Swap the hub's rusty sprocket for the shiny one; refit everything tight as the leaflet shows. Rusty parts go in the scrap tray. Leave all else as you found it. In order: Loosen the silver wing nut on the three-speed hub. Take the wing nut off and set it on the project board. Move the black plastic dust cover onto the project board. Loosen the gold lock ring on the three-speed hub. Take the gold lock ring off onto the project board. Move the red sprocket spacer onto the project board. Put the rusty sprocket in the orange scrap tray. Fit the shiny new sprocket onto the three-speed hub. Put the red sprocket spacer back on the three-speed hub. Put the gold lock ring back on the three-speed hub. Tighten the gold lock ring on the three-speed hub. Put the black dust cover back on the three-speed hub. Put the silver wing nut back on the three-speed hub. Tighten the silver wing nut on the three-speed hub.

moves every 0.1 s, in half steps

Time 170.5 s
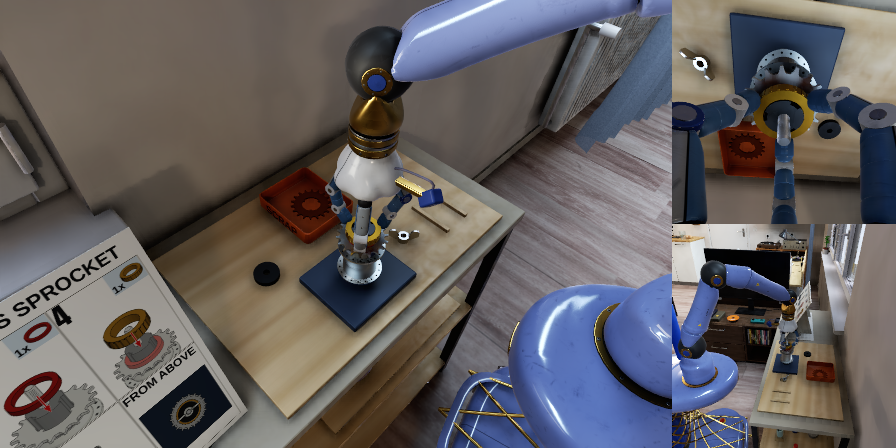C549 R513622357501600500404501473045t500469646i526515646m474515646e586525342

R501500499500600500500e500498492
R501498499500600500500
R500498500500602500500
R500500500500602500500
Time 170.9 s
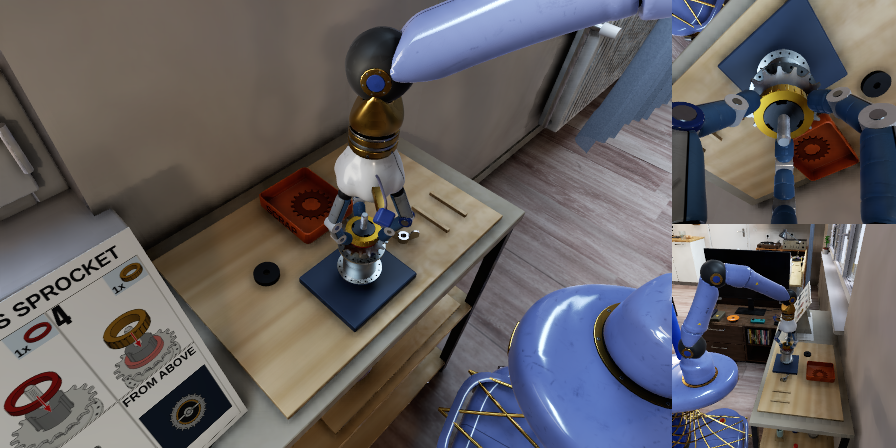C549 R513622357501600500412500548045t500470646i526515646m474515646e585525339

R500500500500600500500
R500498500500600500500
R499498499500602500500m514490495
R499500499499602501500
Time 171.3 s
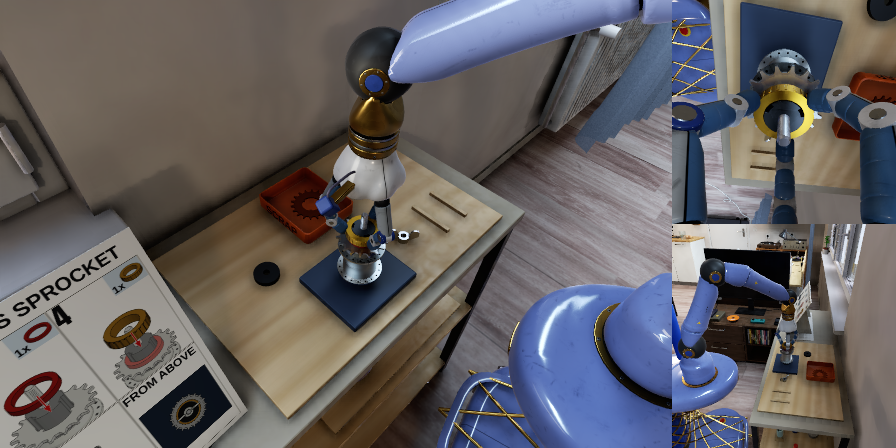C549 R514622357501600500469500595045t500469646i527514646m474516646e584525336

R499500499499598501500
R499498499500582500500
R499498499500566500500i482494493m512488494
R500500500500558500500i481496494m511484494
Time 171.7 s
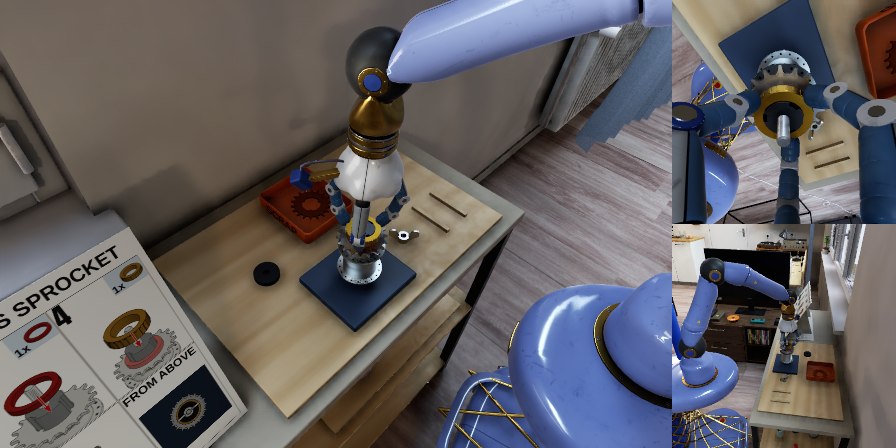C549 R513621357500600500526500596045t500470646i528510646m477521646e583524334

R501500499500556500500i481500494m509480494
R501500499500556500500
R500500500500556500500
R500500500500556500500t500510497i480501494m510482494
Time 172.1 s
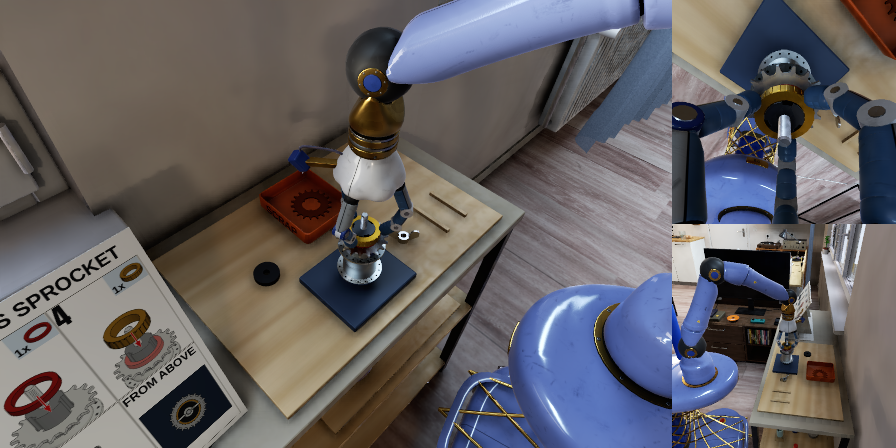C549 R513622357501600500563499578044t500470645i528511646m475518646e583524333

R500500500500554500500
R500500500500536500500i479503494m509481494
hold
Rt500511496i481504494m508478493
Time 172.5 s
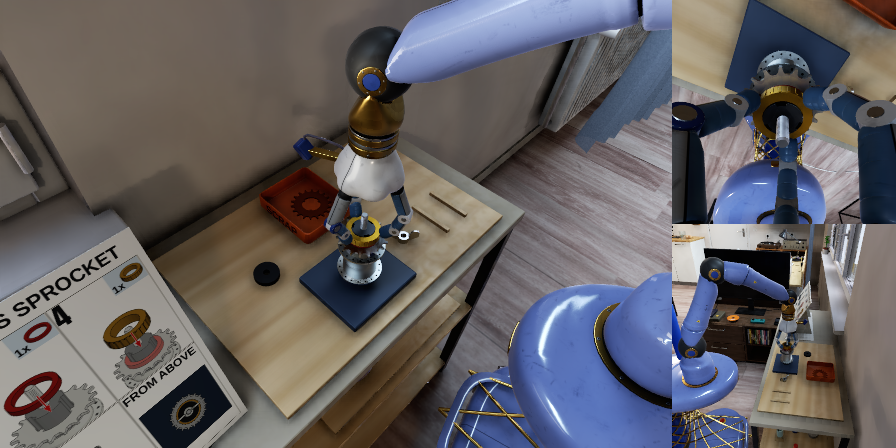C549 R513622357500600500577499564044t500469646i527511645m475519646e583524332

hold
Rt500509497i487500496m509486495
R501498496t500503499i495501499m503495499
R501496496t500499500i501500500m499500500
R501494499t500498500i500501500
R501490499t500498500i500501500m498499500
R501482499t500497500i500501500m498500500
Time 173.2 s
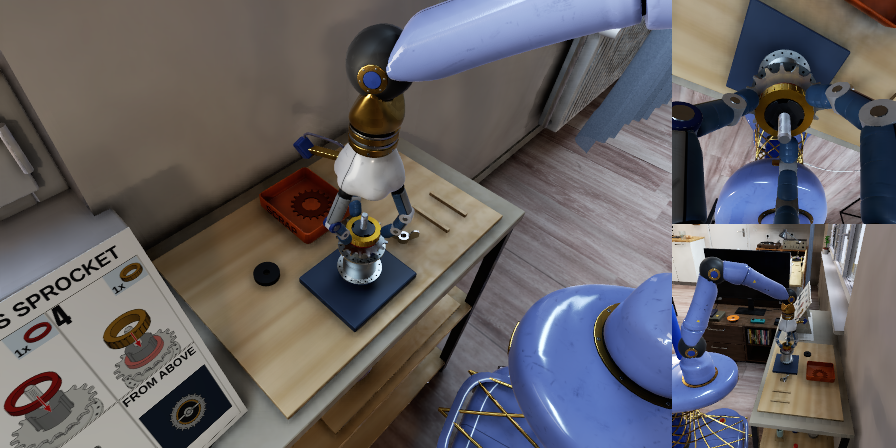C549 R513620357500600500577499563049t500468646i529512646m474520646e583524332

R500470500i502502500m497501500
R500454500t500498500i503503500m496501500
R494440500500496503500t500498500i502504500m496499500
R467446500503484511500i501504500m497498500
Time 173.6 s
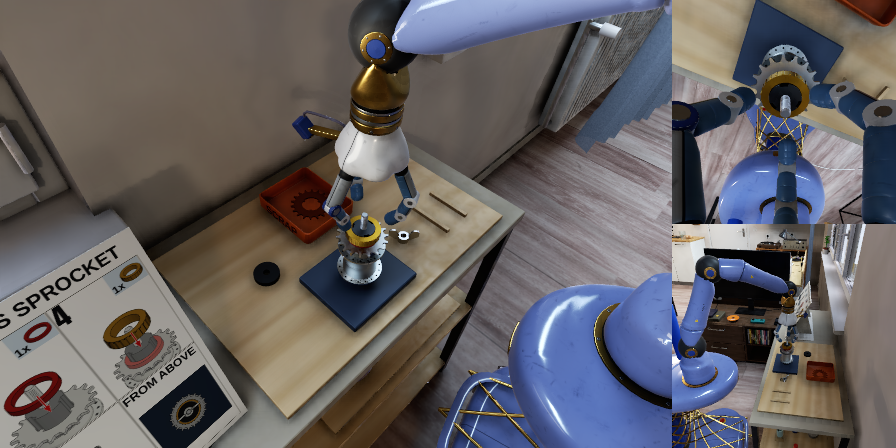C549 R513611357499600501577500564055t500465646i531515646m470521646e586523331

R436464500509472522500
R419496501517462532500i500502500m499499500
R417524501520456538500
R421548500521452531500
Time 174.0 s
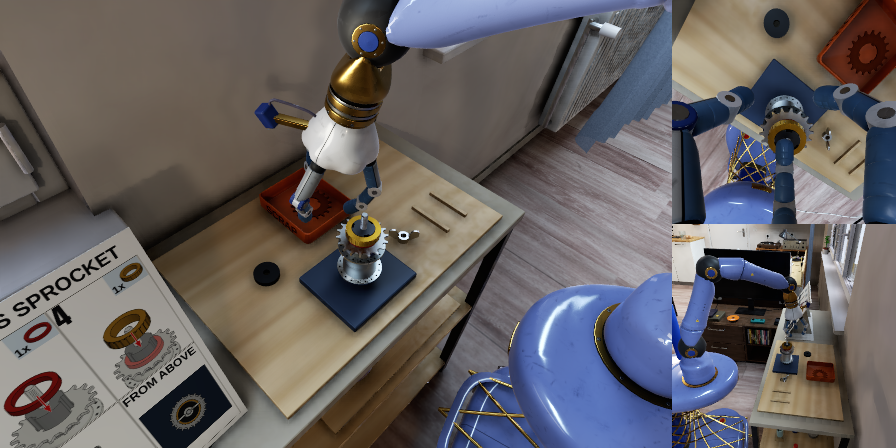C549 R496609357478597508556506583057t500464646i531518646m468519647e585523331

R429564502520450519500
R441576502519448509500e453526530
R455584501517450502500
R469584501517452499500
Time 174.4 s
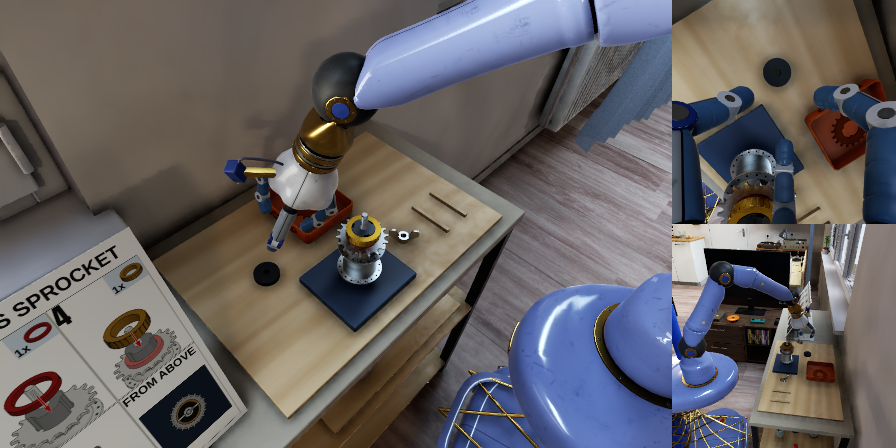C549 R483624358468594510521497598057t500464646i531518646m468519647e574529336

R482580499517456499500
R492564500514462500500
R497546500511470500500
R500524500507482501500
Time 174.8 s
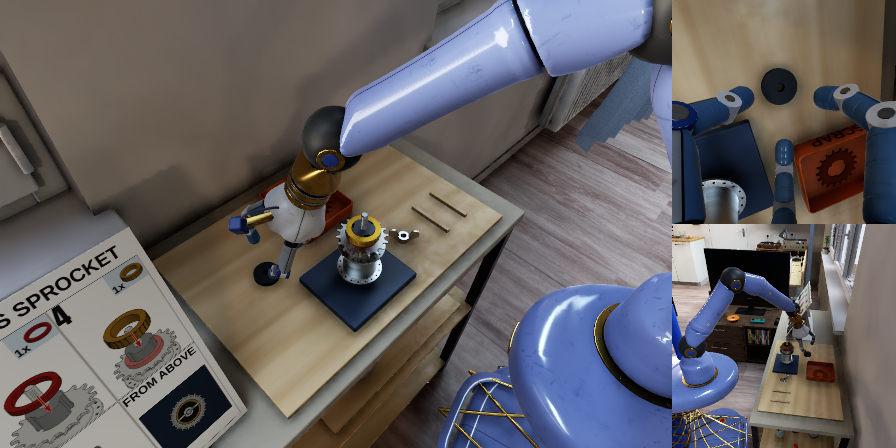C549 R480638358466594510492487599057t500464646i531518646m468519647e568534340

hold
hold
hold
R490514502495500482500
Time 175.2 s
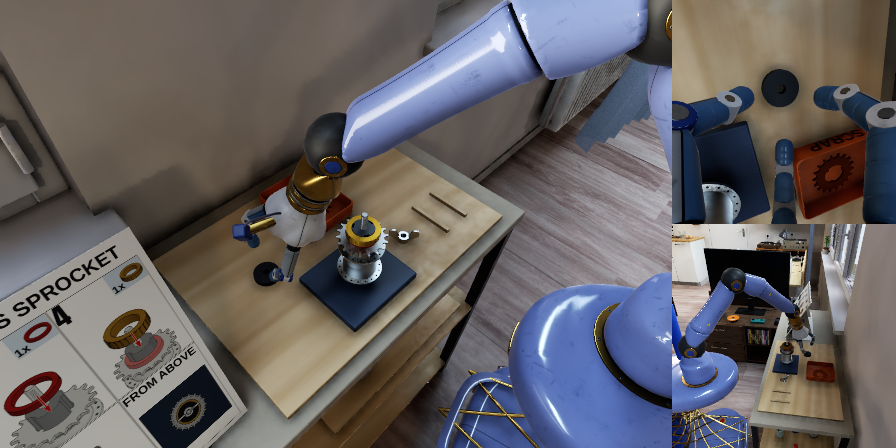C549 R480639358465593510489485598057t500464646i531518646m468519647e568534340

R480528506490500463500
R475538506487500458500
R479536505488500461500
R486534503491500472500
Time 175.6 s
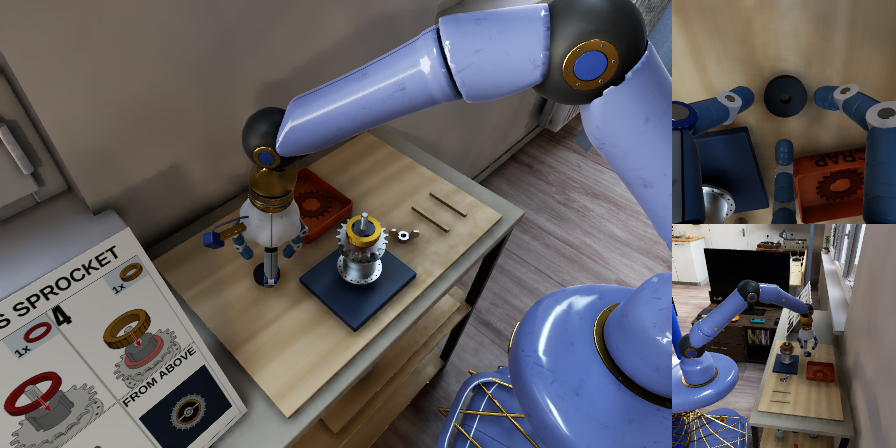C549 R476646359493600502487497599057t500464646i531518646m468519647e553549345

R492532503495500485500
R499524501
R500516500t500501500i498499500m502498500
R500508500500500500500t500504500i496498500m504497500
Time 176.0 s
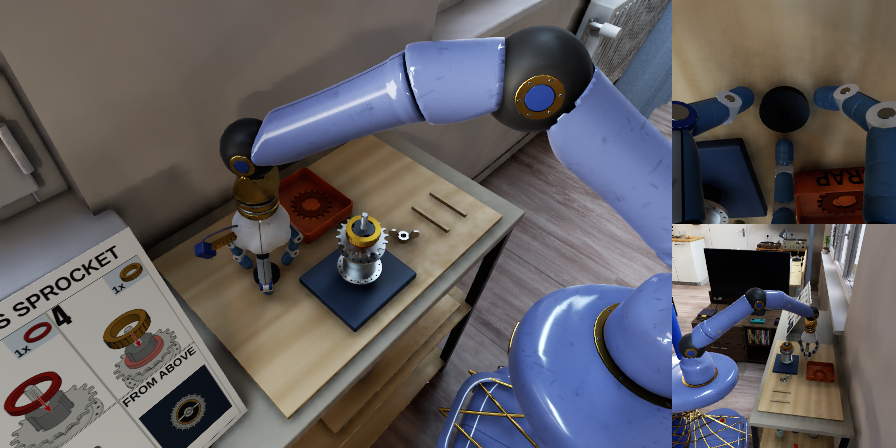C549 R476652359500600500487500599056t500464646i531518646m469518647e549556346

R500502500
Rt500504501i496498501m504498500
Rt500503501i497498501m504497500
Rt500504500i496498500m505497500
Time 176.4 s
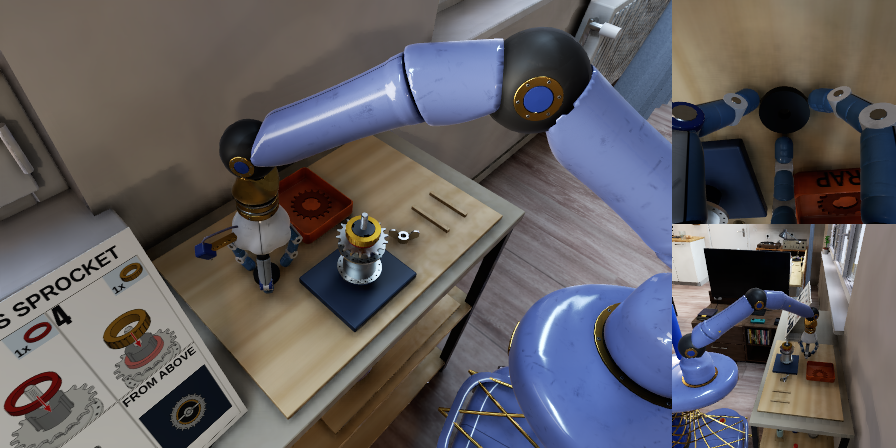C549 R476652359501600500487500599048t500469647i527515647m471517647e548556346

Rt500505500i495497500
Rt500505500i495497500m505497500
Rt500505500i495497500m505497500
Rt500499500i500500499m505497500
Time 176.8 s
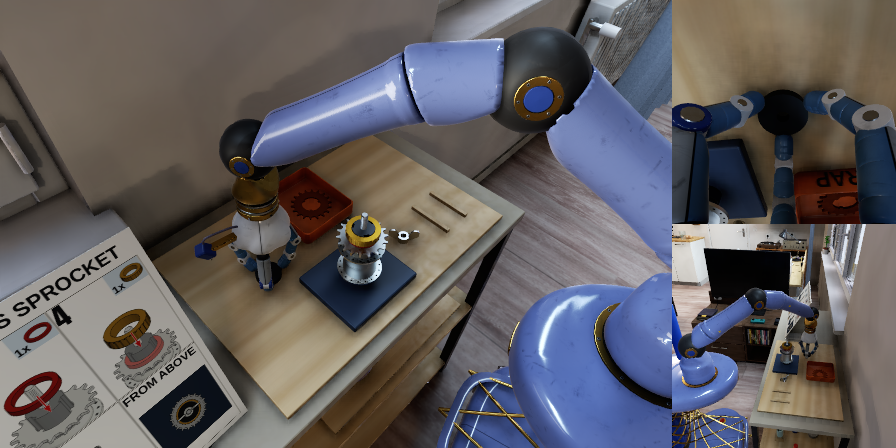C549 R476652359500600500487500599039t500473647i523514647m475514647e548556346

Rt500502499i497498499m503499499
Rt500506498i492495497m507496497
Rt500510496i488493495m510494495
Rt500511496i487492494m512493495
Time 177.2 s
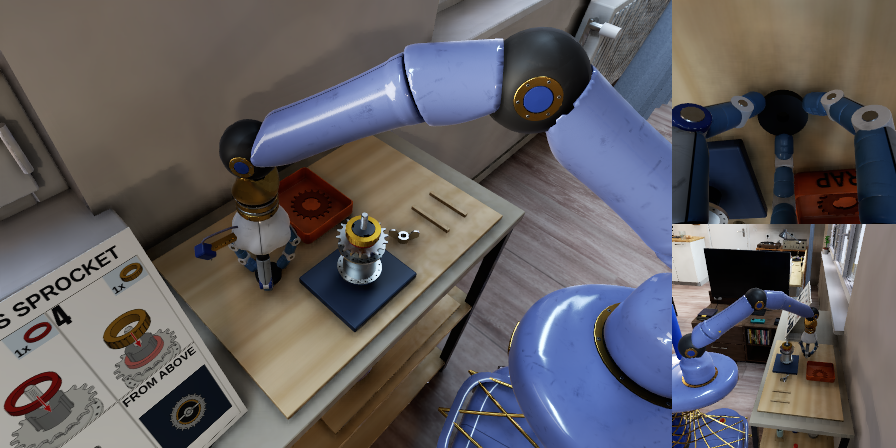C549 R476652359500600500487500599037t500474646i522514647m476514646e548556346

Ri488492495
Rm511493496
Rt500509497
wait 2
R500494500
R500488500
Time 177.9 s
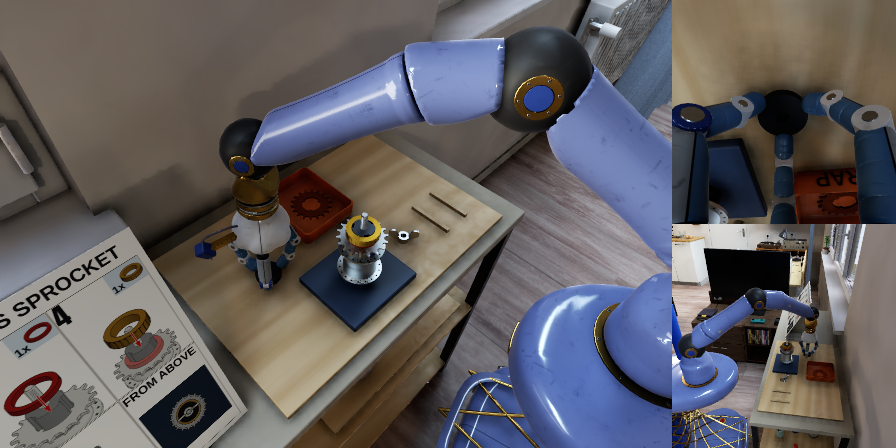C549 R476651359500600500487500599037t500474646i522513647m476513646e548556346

R500482500
R500478500501496501500
R501470499503486508500
R504460498506476517500
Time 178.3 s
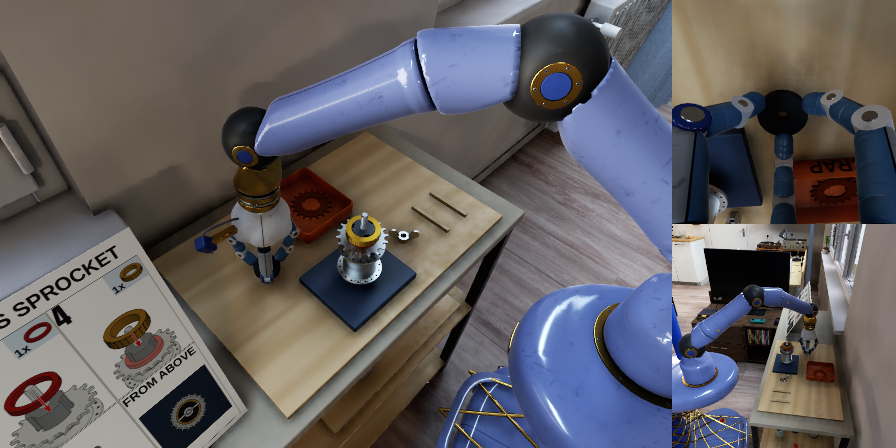C549 R476646359496600501480498598037t500474647i522513647m476513646e551552345

R508442500511468527500
R514428500514464532500e576422498
R523416499518460531500t500510497i489492496m510493496
R528412499521456525500
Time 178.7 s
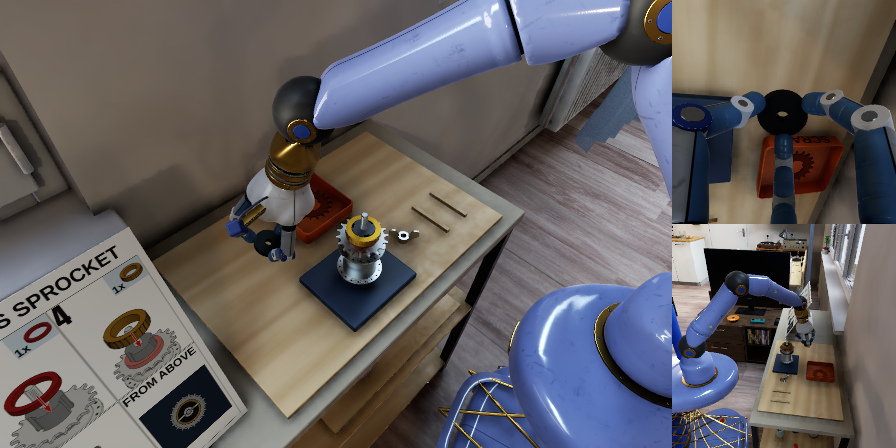C549 R479630359473596508455480587037t500474647i522513647m476513646e566536344

R538412497519454515500
R548416499517454502500
R558426497515454492500
R566436497514454485500
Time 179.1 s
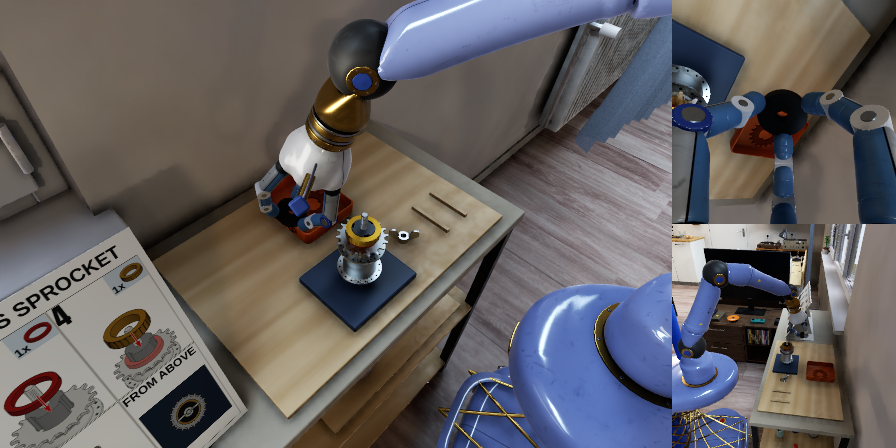C549 R490612358468594510428469563037t500474647i522513647m476513646e583525339

R576448498508454474500
R582460498502454466500i490491495
R581482496497458462500
R574502498495462465500
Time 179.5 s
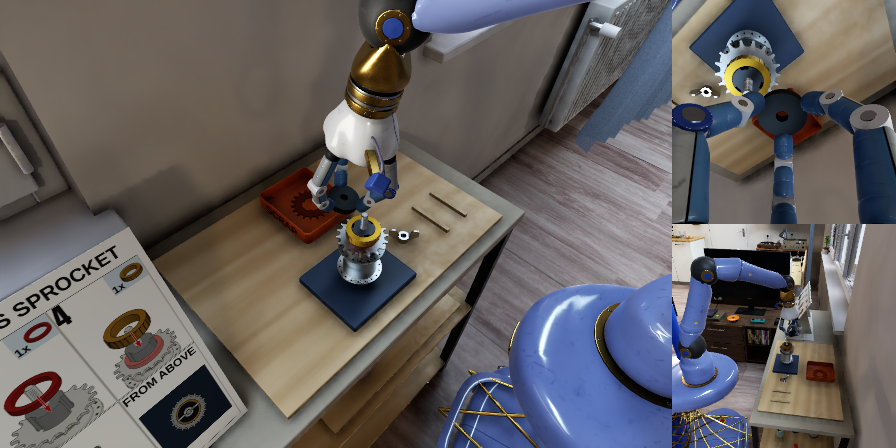C549 R508606357488599504407487535037t500473647i522512647m477513646e591522337

R551516498494466472500
R528524499495472479500
R510518501497486486500
hold
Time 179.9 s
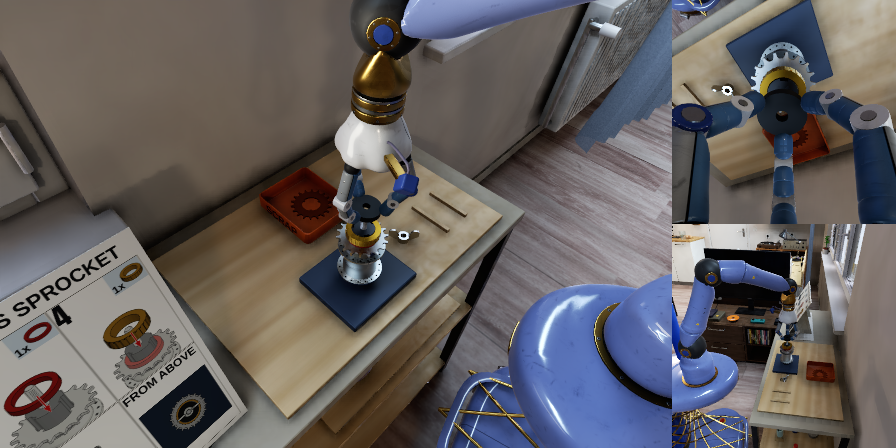C549 R513610357500600500402500519037t500473647i522512647m477513646e590523340

R501500499499500499500
hold
hold
R499504501
R497510503501500501500
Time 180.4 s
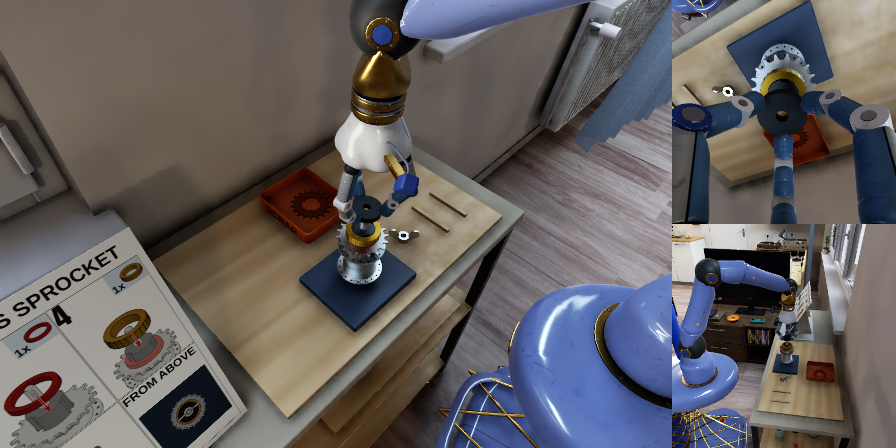C549 R513610357500600499402500519037t500473647i522512647m477513646e589523340

R499512501
R500512500
hold
R500502500
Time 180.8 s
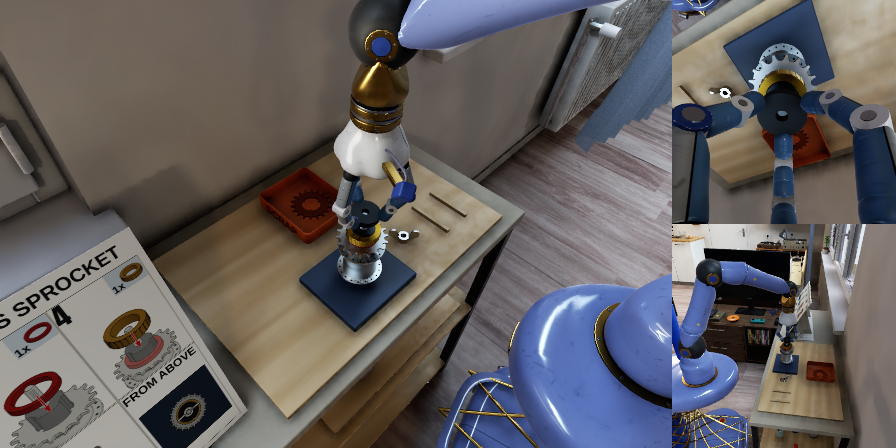C549 R513612357500600500402500519036t500473647i522512647m477513646e589524340

hold
hold
R500504500t500511496i489493495m508493497
R500510500
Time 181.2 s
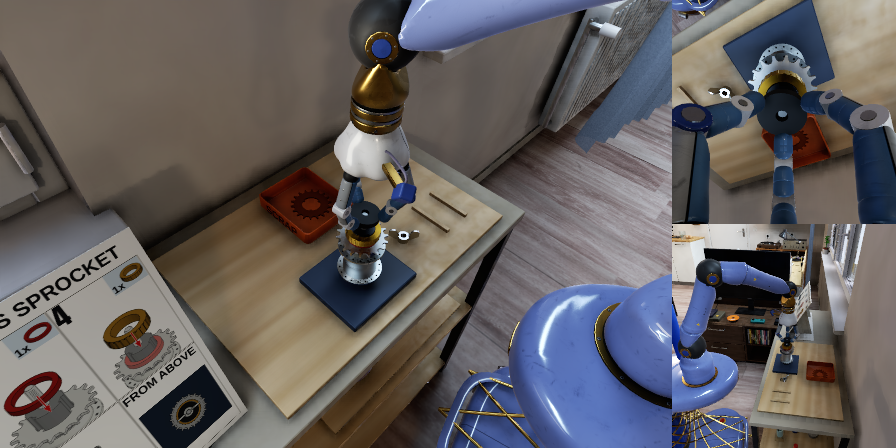C549 R513613357500600500402500519037t500473647i522512647m476513646e589524340

R500520500
R500526500
R500524500
R500516500
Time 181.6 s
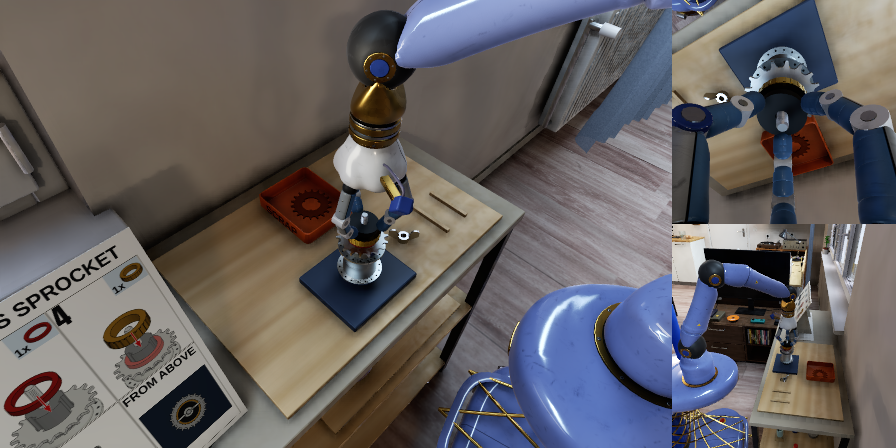C549 R513618357500600500402500519037t500473647i522512647m476512647e587524342

R500508500
hold
Ri491491495m510494496
hold
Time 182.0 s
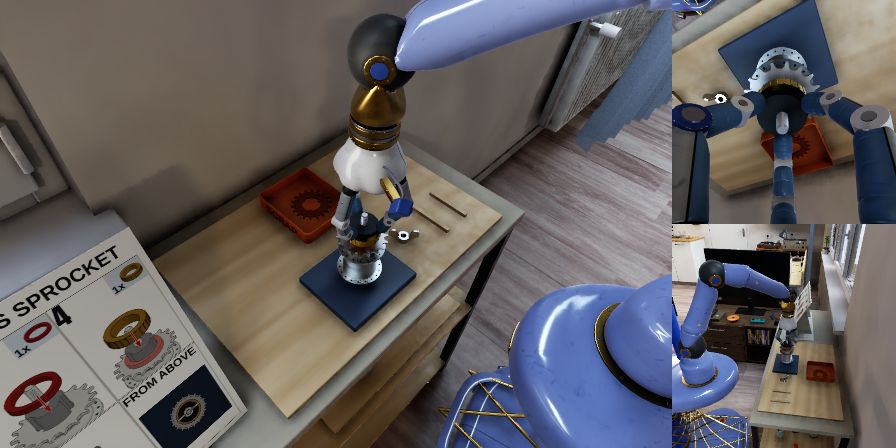C549 R513618357500600500402500519037t500473647i522513647m476513647e587525342

Rt500508497i493493497m507495497
Rt500503499i497498499m502498499
R500498500t500499500i500501500m499500500
R500496500t500499500i501501500m499500500
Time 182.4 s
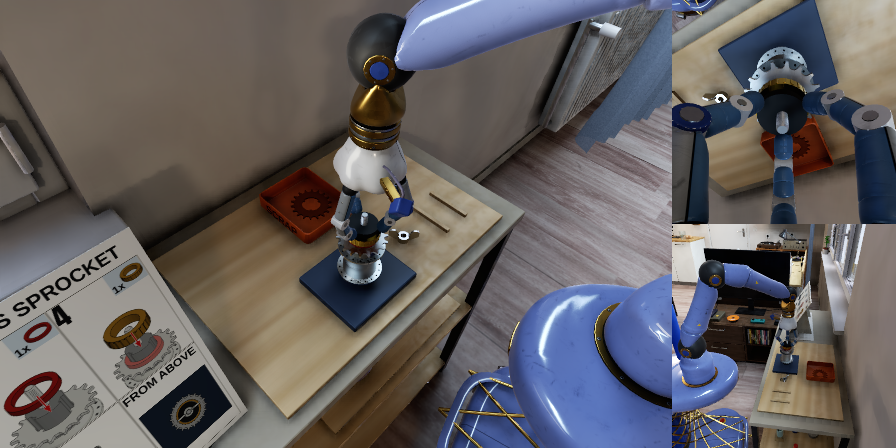C549 R513618357500600500402500519039t500472647i523514647m475514647e587525342

R500492500t500498500i501501500m498500500
R500482500t500498500i502501500m498501500
R501470501t500495500i505503500m495503500
R504454504501494501500t500494500i506503500
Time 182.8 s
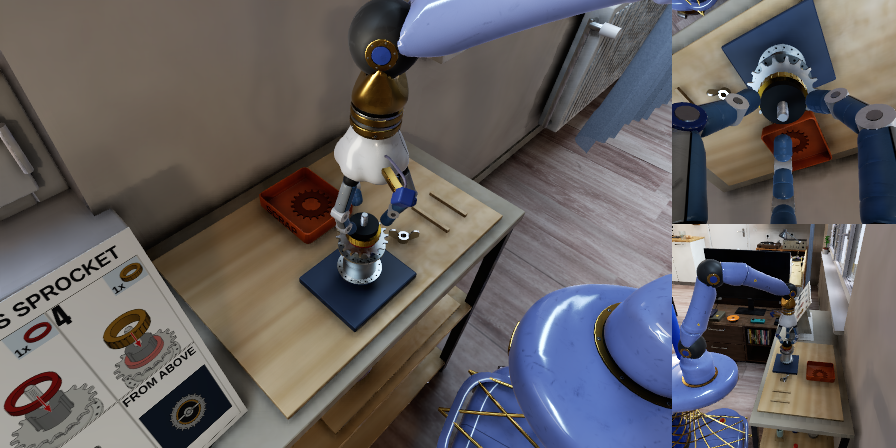C549 R513613357500600500402500518047t500468647i526516647m472515647e588524341

R514446511504486507500t500502500i500499500m502500500
R542462531513474521500
R567490552521464531500
R578526560526456528500m502499500
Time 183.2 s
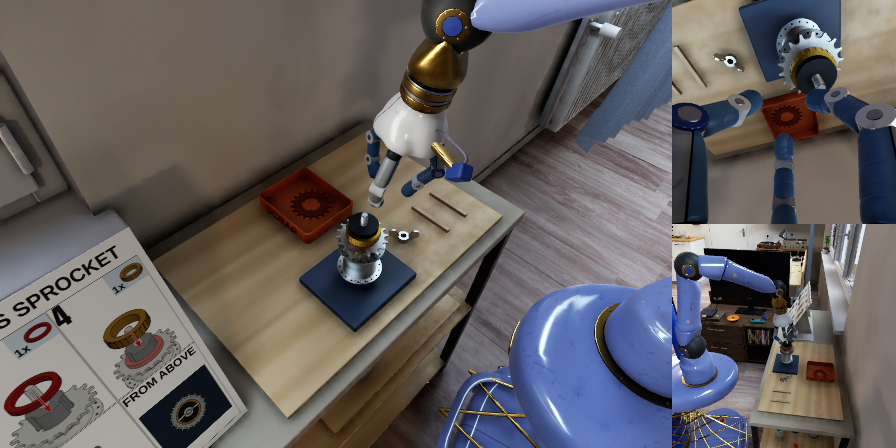C549 R523608365482598509402482495043t500471647i526514647m474515647e602518330

R577558561529450516500
R565584553526448502500
R551596542521448492500
R532594527518450490500
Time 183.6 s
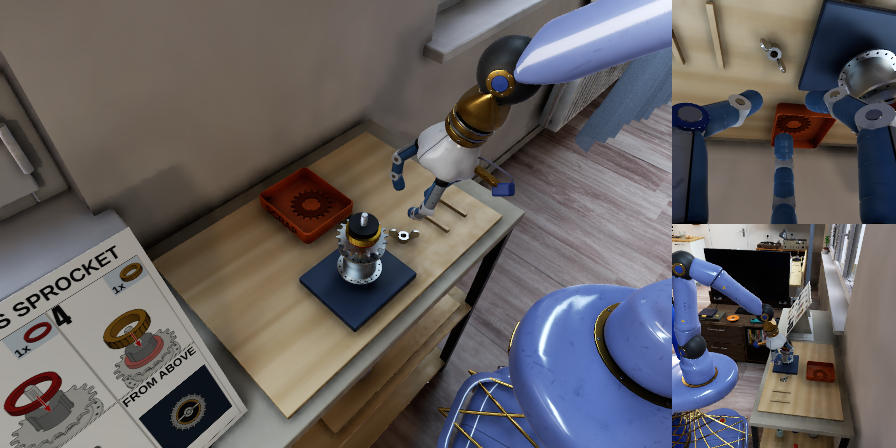C549 R536626376475595517412485455042t500471647i525514647m475514647e606518327

R517584514515454490500
R507564504514460491500
R503542500511466494500
R500522497506480497500
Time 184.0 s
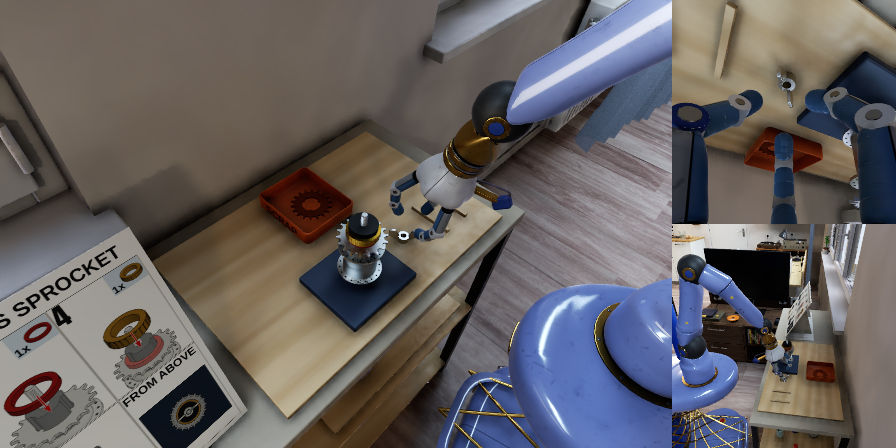C549 R538638377475595518427494431042t500471647i525514647m475514647e601520336

hold
R500500500
hold
R499500501499502499500
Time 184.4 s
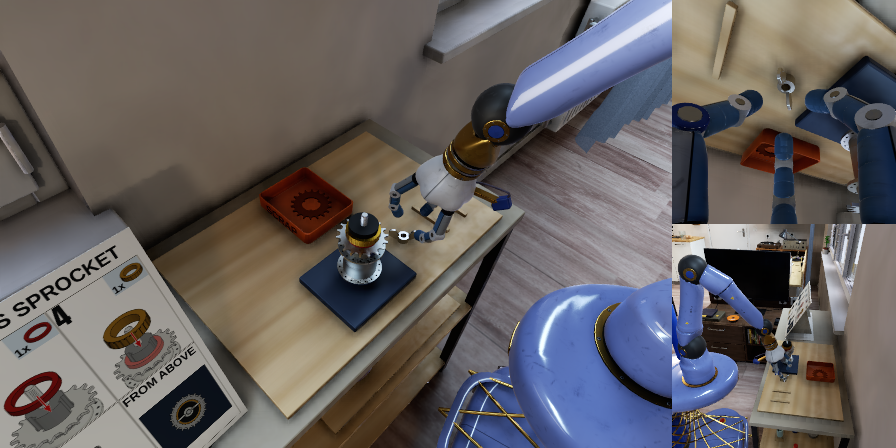C549 R538639377476595518428495431042t500471647i525514647m475514647e601520337

R493508504490512490500
R487516507480524481500
R485520510475530477500e461528559
R486522509478530477500e459532561
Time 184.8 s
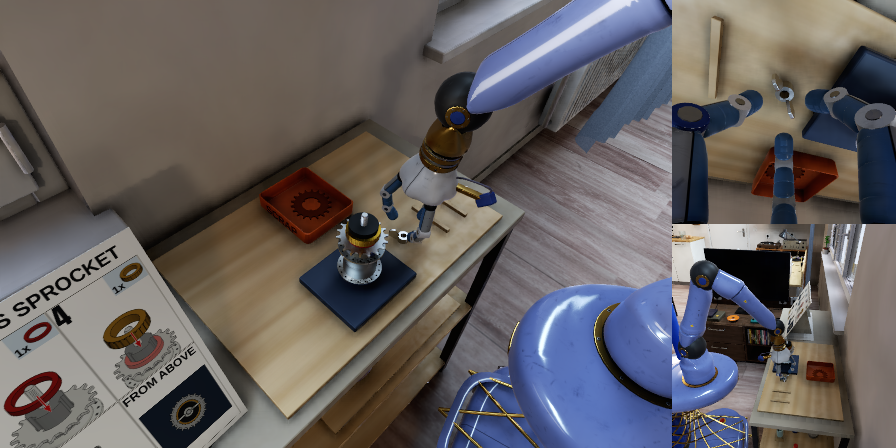C549 R536642378491599507416496446042t500471647i525514647m475514647e595523345

R490526507482524481500e459530549
R490532505488516486500
R494532503494508495500
R499530501499502499500
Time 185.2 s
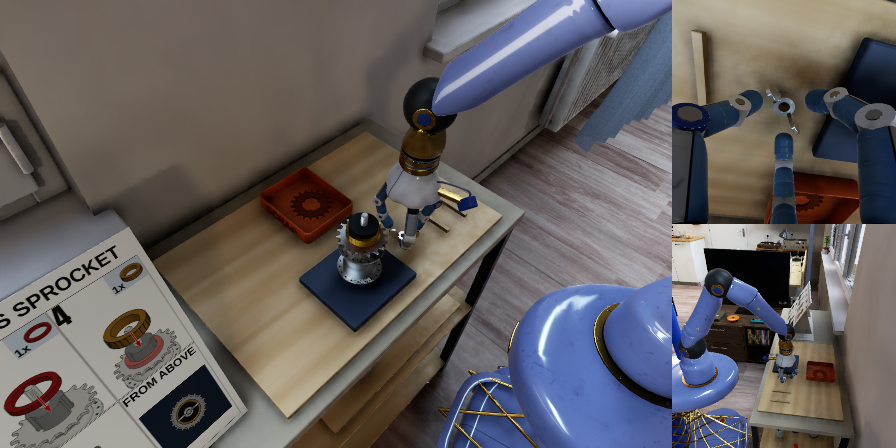C549 R534649379500600500411500455042t500471647i525514647m475514647e587529354

R501522499
R501516499t500504500i496498500m503498500
Rt500506500i495497500m505497500
Rt500506500i494497500
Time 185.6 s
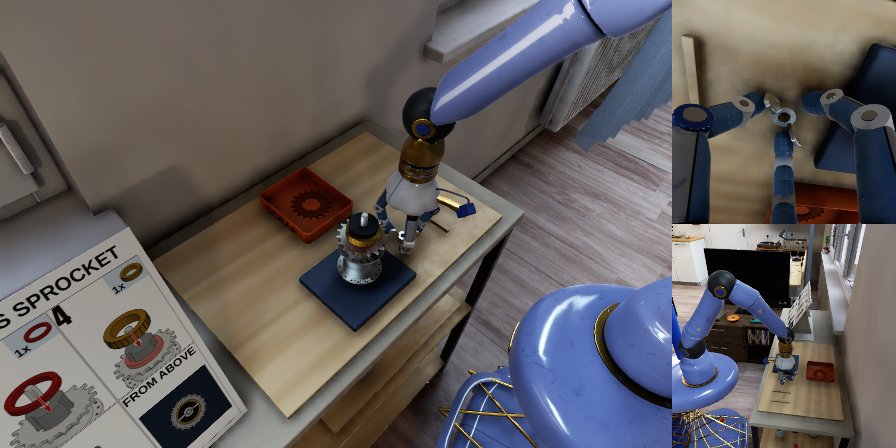C549 R535652379500600500411500454034t500475647i522512647m478512647e586530355

Rt500506500i494497500m505497500
Rt500506500i494497500m505497500
Rt500506500i494497500m505497500
Rt500506499i494497499m505497499
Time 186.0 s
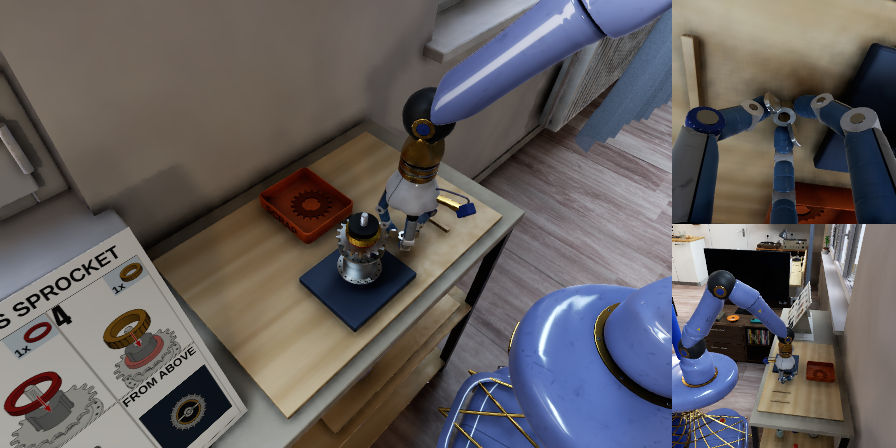C549 R535652379500600500411500454020t500483647i516509647m484509647e586530355

Rt500506499i494497499m505497499
Rt500501499i498499499m505498500
Ri499499499m504498500
Rt500504498i495496497m503499498
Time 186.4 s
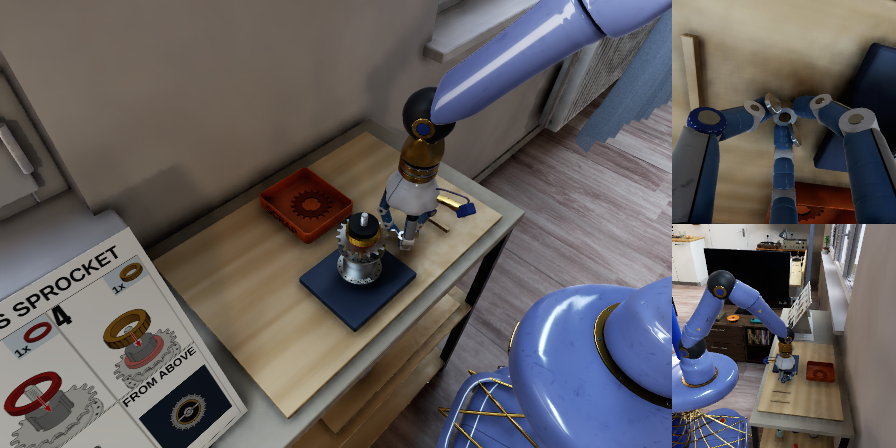C549 R535652379500600500411500454017t500483647i515509647m486507647e586530355

Rt500508497i490494495m506497496
R500500500t500511496i486492493m510495494
hold
Rt500509496m511494494
